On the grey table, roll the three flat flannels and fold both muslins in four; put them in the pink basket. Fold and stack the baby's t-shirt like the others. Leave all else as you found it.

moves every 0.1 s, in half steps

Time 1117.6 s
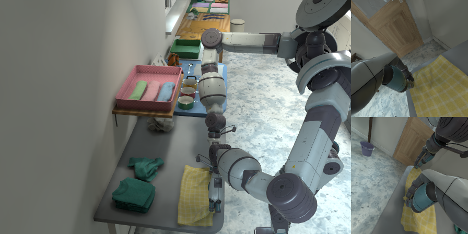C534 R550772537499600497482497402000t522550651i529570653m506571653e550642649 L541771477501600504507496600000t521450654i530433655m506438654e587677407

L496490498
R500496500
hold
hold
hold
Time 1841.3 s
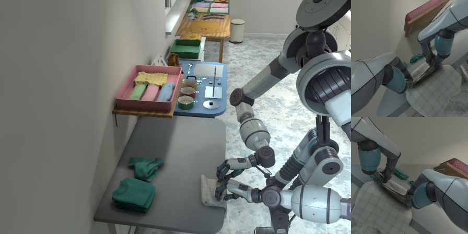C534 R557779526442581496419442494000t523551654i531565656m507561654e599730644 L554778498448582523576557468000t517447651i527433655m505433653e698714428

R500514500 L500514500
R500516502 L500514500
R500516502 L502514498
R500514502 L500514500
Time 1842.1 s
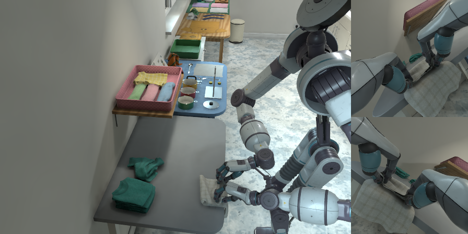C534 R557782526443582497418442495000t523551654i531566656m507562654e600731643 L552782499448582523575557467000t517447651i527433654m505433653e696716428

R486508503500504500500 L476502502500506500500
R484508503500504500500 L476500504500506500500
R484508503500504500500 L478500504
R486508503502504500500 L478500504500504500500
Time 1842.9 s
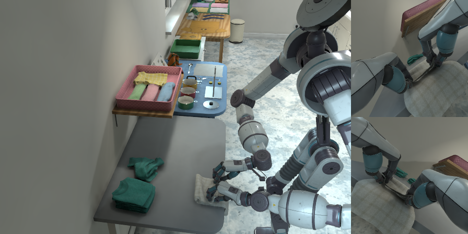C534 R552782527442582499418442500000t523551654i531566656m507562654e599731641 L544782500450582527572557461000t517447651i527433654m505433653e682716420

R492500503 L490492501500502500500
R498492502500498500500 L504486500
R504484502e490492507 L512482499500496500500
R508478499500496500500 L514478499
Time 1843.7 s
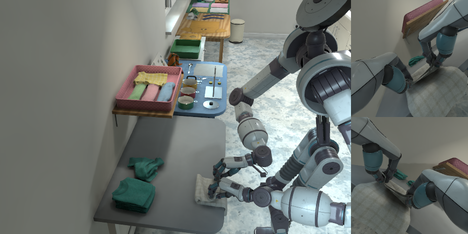C534 R553776527442582498418442497000t523551654i531565656m507561654e597729644 L546776500449582526573557462000t517447651i527433654m505433653e685713419

hold
hold
hold
R504502500 L508504497500498500500
R508504499500498500500 L516506497
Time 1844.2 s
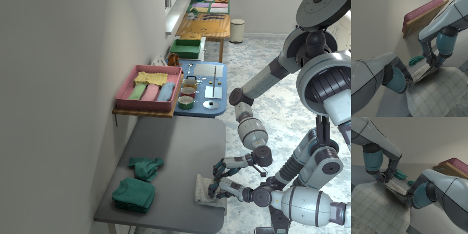C534 R553776527443582498418442497000t523551654i531565656m507561654e597730643 L546776500449582526573557463000t517447651i527433654m505433653e686713420

R512506499500496500500 L522508496500498500500
R512506499500496500500 L522508496500498500500
R512506499500496500500 L522510494500496500500
R510506499500496500500 L522508494
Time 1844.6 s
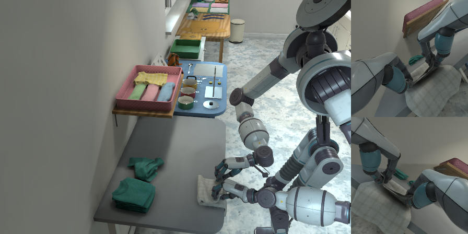C534 R555778527443582496418442495000t523551654i531565656m507561654e598730644 L550778499449582525574557464000t517447651i527433654m505433653e692713423

R510506499500496500500e496496502 L522508496
R510506499 L518508497498498500500
R508508499500498500500 L512512497
R504512500 L506512498
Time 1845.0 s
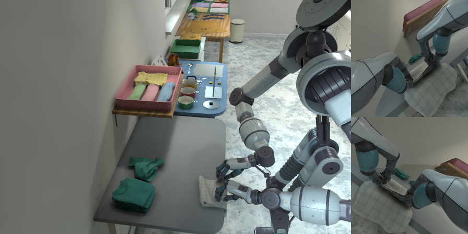C534 R557779526443582495418442493000t523551654i531565656m507561654e598730644 L554779498449582524575557465000t517447651i527433654m505433653e697713426

R502514502 L502514498
R500514500 L500514500
R500514502 L500514500
R500512500 L500512500
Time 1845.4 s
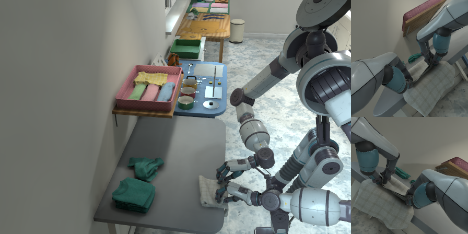C534 R557781526443582495419442493000t523551654i531565656m507561654e599730644 L554782498448582524575557465000t517447651i527433655m505433653e697714427

R498510502500502500500 L494510500500502500500
R496508502 L486510501500504500500
R494508500502504500500 L480510501
R490508501502504500500 L476510502500504498500
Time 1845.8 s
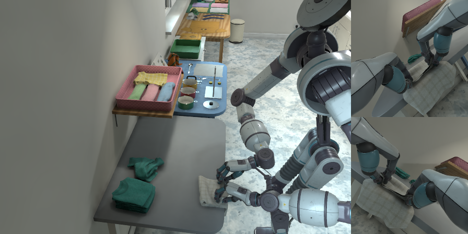C534 R557782526442582496419442494000t523551654i531566656m507562654e600731644 L553782499448582525573557464000t517447651i527433655m505433653e694714425

R490508503500504500500 L476510504500506498500
R488508503500504500500 L476510504
R488508503500504500500e495500492 L476510504500504500500m501509496
R490508503502504500500 L476510504500504500500
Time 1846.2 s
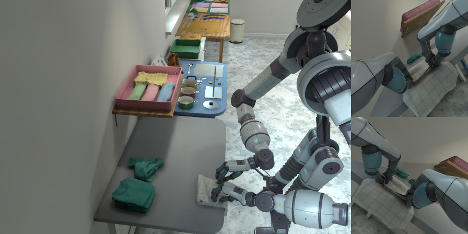C534 R556782527442582497419442497000t523551654i531566656m507562654e600731643 L549782500450582526572557461000t517447651i527433655m505433653e688714422

R490508503502504500500 L476510502500506500500
R490508501502504500500 L478508502
R492502501 L488504501
R496496500 L500498500
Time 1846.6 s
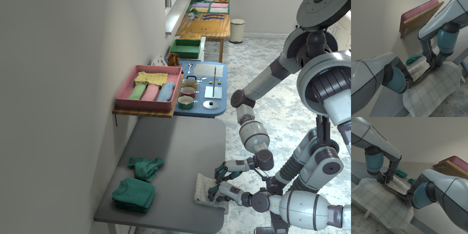C534 R555782527442582499418442498000t523551654i531566656m507562654e599732642 L546782500450582528571557459000t517447651i527433655m505433653e683714419

R500490502500498500500 L508492497500498500500
R504486500 L510486497500496500500
R506484500500498500500 L512484497500496500500
R506484500500498500500 L514486497500496500500
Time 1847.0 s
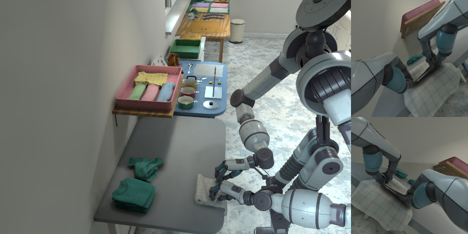C534 R555779527442582498418442497000t523551654i531565656m507561654e599731643 L548780500450582527572557461000t517447651i527433654m505433653e686713420

R504484500500498500500e492490507 L514486497500496500500
R502486500500498500500 L512488499500496500500
R502492500500498500500 L506490500
hold
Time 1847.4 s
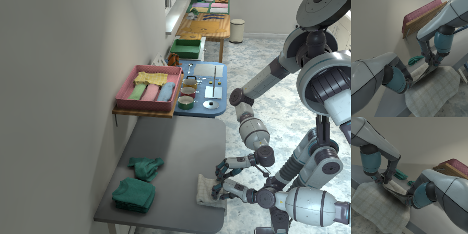C534 R556776527442582497418442496000t523551654i531565656m507561654e598730643 L550777499449582526573557463000t517447651i527433654m505433653e690712421

R500500500
hold
hold
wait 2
R490490503498498498500 L492490501500498498500
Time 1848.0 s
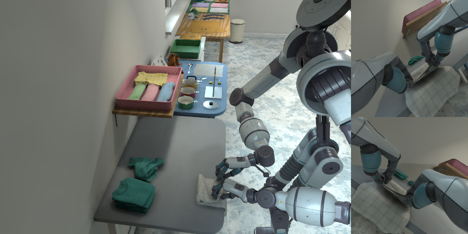C534 R556776527442582497418442496000t523551654i531565656m507561654e598730643 L550777499449582526573557463000t517447651i527433654m505433653e690712421

R478480506498498494500 L482478501500498494500
R468472506498498494500 L474470502500498494500
R470476506497496492500e479478517 L474474500499498492500
R472474506498496494500e477476520 L474474500499498492500
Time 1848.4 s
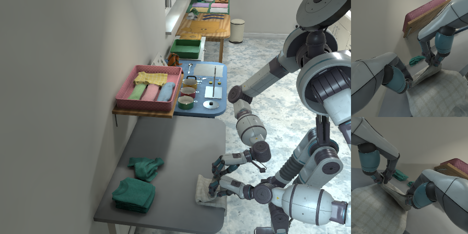C534 R551772527446584495416446495000t523551654i531565656m507561654e595726647 L546772500452584525576554464000t517447651i527433654m505433653e684710416

R472472506498496494500e479476519 L474472500500498494500
R470474506498498494500e483478517 L474472500500498494500
R468474506495498492500e483478519 L474472500500498494500
R468478508497498492500 L470474500500500494500e444480470
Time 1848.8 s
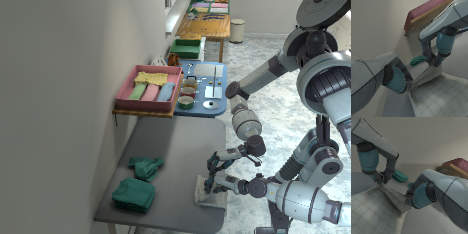C534 R545767528450586492414449494000t523551654i531566656m507562654e591722650 L541767500456587525579550465000t517447651i527433655m505433653e675708411

R468480508498498494500 L468478502500500494500e440478468
R468480506500500494500 L466480502498502494500e438478470
R468480506500500494500 L466480502498502494500
R466480506499500492500 L466480502498502494500
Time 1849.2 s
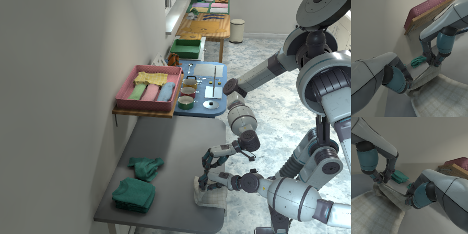C534 R539763529454588491412453494000t523551654i531566656m507562654e588718652 L535762501460589524581546463000t517447651i527433655m505433653e663704405

R466480506497500492500 L466480502499500492500
R466480508498500494500 L464480502499500492500
R468482508500500494500e481478509 L464482502498502494500
R466480506500500494500 L464482502498502494500
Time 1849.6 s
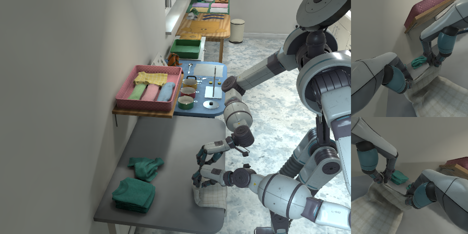C534 R533759530458590490410457495000t523551654i531566656m507562654e585715653 L528759502465591524583542463000t517447651i527433655m505433654e651700401

R464480506499500492500 L464480502498502494500
R466482508499500492500 L464482502498502494500
R466482508500500494500 L464484504498502494500
R466486508500502494500e484480505 L462486503500502494500
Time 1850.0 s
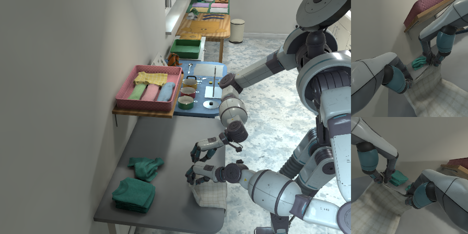C534 R526755531462592490408462495000t523551654i531566656m507562654e582711654 L521755503469592523584538461000t517447651i527433655m505433654e640696399

R464488508e484480503 L462488503500502496500
R464492506498502496500e486484503 L462490503500502496500
R464494506498502496500 L462494503498502496500
R464492508500502496500 L460492503498502496500
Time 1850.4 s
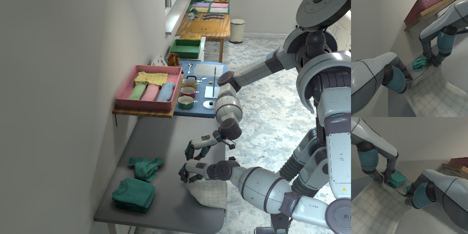C534 R519753532465593489407465497000t523551654i531566656m507562654e579708654 L514753504473593523585535460000t517447651i527433655m505433654e630693399

R463492509500502496500 L460492505500502496500
R463492509500502496500 L460492505500502496500
R463492509500502496500e488482501 L460494505500502496500
R462492507500502496500e486480501 L460494503498504496500
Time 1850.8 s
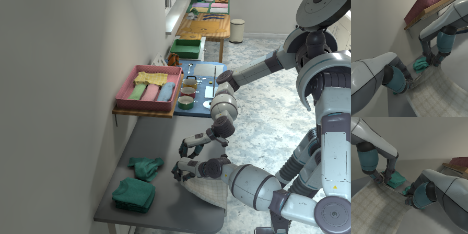C534 R512752533468594490406467498000t523551654i531566656m507562654e577706654 L506752505476594523585532458000t517447651i527432655m505433654e622693400

R466494506e488484501 L464494502
R480498505 L476496502
L490498501500500500500
R498498502500500500500
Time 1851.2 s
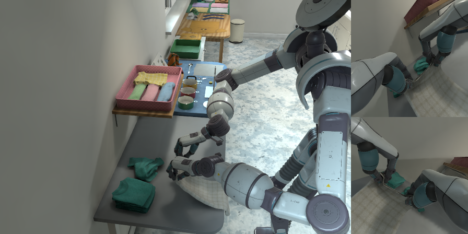C534 R507751534469594490405469498000t523551654i531566656m507562654e575704654 L501751505478595523585530457000t517447651i527432655m505433654e617692401

hold
R500500502
hold
hold
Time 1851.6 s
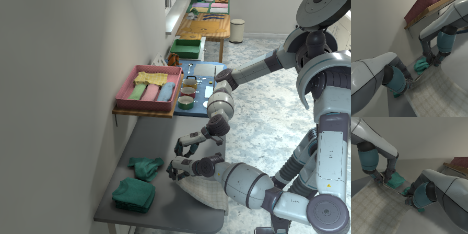C534 R507751534469595489405469498000t523551654i531566656m507562654e575704654 L501751505478595523585531457000t517447651i527432655m505433654e617692401

hold
hold
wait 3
R498500502 L498502498
R488500505 L488502501
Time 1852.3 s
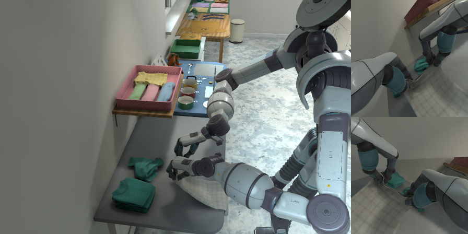C534 R507751534469595489405469498000t523551654i531566656m507562654e575704654 L501751505478595523585531457000t517447651i527432655m505433654e617692401

R478500506 L478502502
R472500506500500502500 L472502502500500502500
R470502506 L470502502
R472502506e494492502 L470500502
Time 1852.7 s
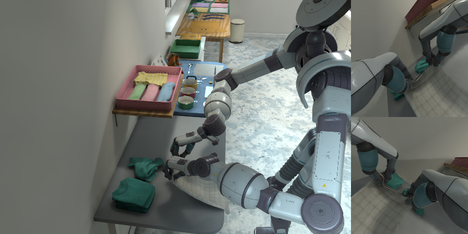C534 R501751534468594489405468498000t523551654i531566656m507562654e575703653 L496751506477594523585531457000t517447651i527432655m505433654e614694403

R474500506500500502500e494490502 L474500502500500502500
R484500505 L484500501
hold
L498500498
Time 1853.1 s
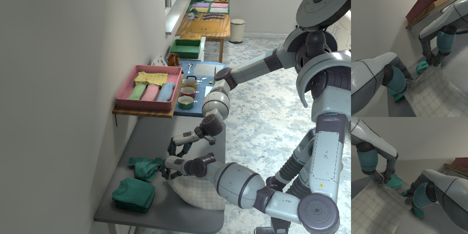C534 R499751535468594489406467498000t523551654i531566656m507562654e574702653 L493751507477594524585532457000t517447651i527432655m505433654e612695405

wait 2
R500502502
hold
R502502502
R514500501 L512500495
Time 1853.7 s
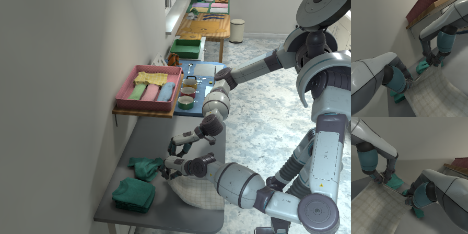C534 R499751535468594489406467498000t523551654i531566656m507562654e574702653 L493751507476594524584532457000t517447651i527432655m505433654e612695405

R526498498500500502500 L526498494500498502500
R536498496 L536498494500498504500
R538498497502500504500e506506504 L538498493
R538498497 L538498493498498504500
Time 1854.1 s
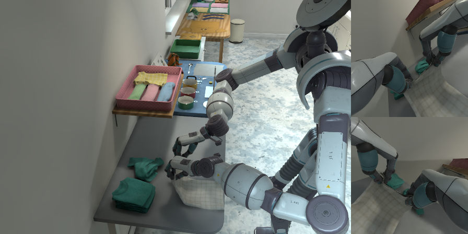C534 R506750534466593489406465498000t523551654i531566656m507562654e576704654 L500750506474594524584534458000t517447651i527432655m505433654e617694402

R534498498502498502500 L536496494
R534500498502498502500 L536500494
R534500498 L534498494500498502500
R534504498502500502500e506508500 L534504494500498504500
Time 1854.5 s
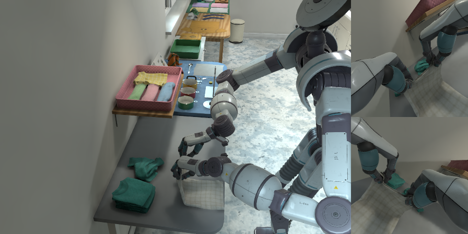C534 R512750533465593490407464497000t523551654i531566656m507562654e577705654 L507750505473593523584535459000t517447651i527433655m505433654e624693400

R532508498502500504500e506508500 L534508494500498504500
R530508498e508510499 L532508494500500504500
R530510498500500504500e510512499 L530510494500500504500
R530512498500500504500 L530512494500498504500
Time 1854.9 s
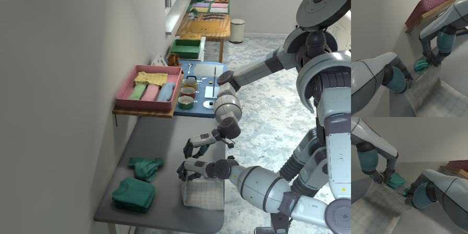C534 R518751532462592490408461496000t523551654i531566656m507562654e579707654 L513751504470592524584538460000t517447651i527433655m505433654e631694399

R530514498502500504500 L532512494500498504500
R530512498502500504500 L532512494500498506500e538506499
R532510498502500504500 L530512494e538506499
R532512498500500504500 L530512494500500504500e540510503
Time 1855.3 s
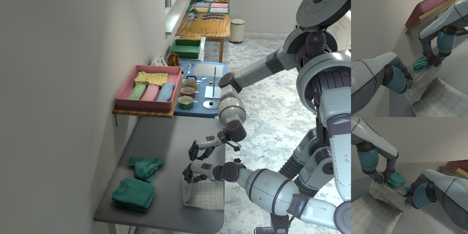C534 R525753531460591491409459496000t523551654i531566656m507562654e581710653 L519753503467591524583540461000t517447651i527433655m505433654e639696399

R530514498500500504500 L532514494500498504500e545514507
R530518498502500506500 L534518494500498506500e549516509
R532520498502498506500 L532520494500498506500e553520512
R532522498500498506500 L532522494500498506500
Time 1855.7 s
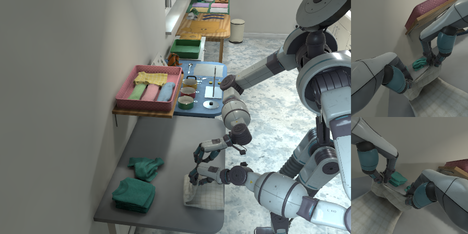C534 R530756530456589491411456495000t523551654i531566656m507562654e584713653 L526756502463590525582544463000t517447651i527433655m505433654e648699401

R530522498500500506500 L532520494500498506500
R532526498502500506500 L534524494500498506500
R532524498503500508500e512516495 L534524494500498506500
R530524498501500508500 L532524494501498508500
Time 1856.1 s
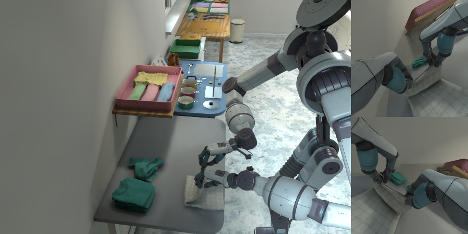C534 R536761530452587491413452494000t523551654i531566656m507562654e587717652 L532761501460588525581547464000t517447651i527433655m505433654e660703404

R532524498500500506500 L532524494500498506500
R530524498500500506500 L530524494500498506500
R528524498502498506500 L530524494500498506500
R526524498502498506500e510512495 L528526494500498506500
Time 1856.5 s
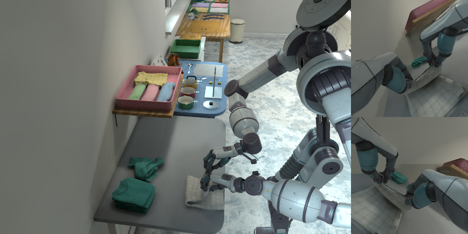C534 R542765529449585491415448493000t523551654i531566656m507562654e590720651 L538765500455586525579551466000t517447651i527433655m505433653e671707410

R524522498500500506500e510512493 L526524494501498508500
R524524498500500506500 L526524494501498508500
R524524498500500506500 L526524494500498506500
R524524498501500508500 L526522494500498506500
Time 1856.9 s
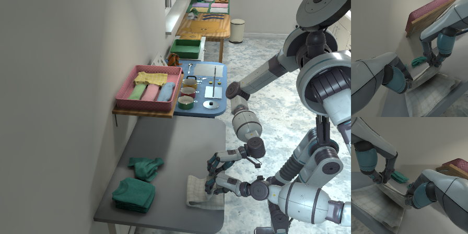C534 R546770528445583491417445493000t523551654i531566656m507561654e593723650 L543769500451584525577555467000t517447651i527433654m505433653e681711416

R524524498500500506500 L526522494500498506500
R516516499502500504500 L518516495500498504500
hold
hold
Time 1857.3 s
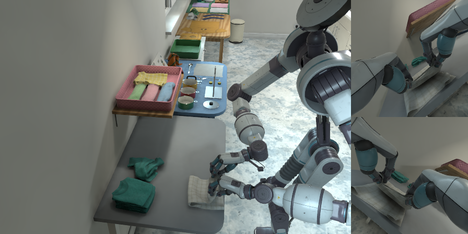C534 R549772528443582492418443493000t523551654i531565656m507561654e595725649 L545772499449582525576557468000t517447652i527433654m505433653e688713421

hold
R502508496 L503510492498498500500
R503514492e495502488 L507516487
R505516490502500502500e495504484 L511520483498496502500
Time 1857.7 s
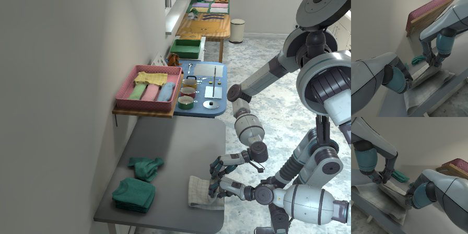C534 R549774527443582492418443493000t523551654i531565656m507561654e595726648 L546774498449582524576557468000t517447652i527433654m505433653e689714422

R503514490504500502500 L509518483496496502500
R501516488 L509520483496496502500
R501516490504500500500 L509518483496496502500
R502516496 L509520487
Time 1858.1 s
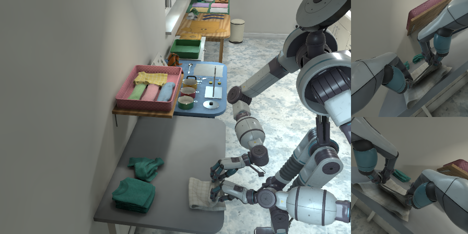C534 R549777524443582494419443491000t523551654i531565656m507561654e594727644 L548777495447582522576557469000t517447652i527433655m505433653e693715426

R504516500 L507518491
R504514502 L506514496
R502514504 L504514496
R502514504 L504514496
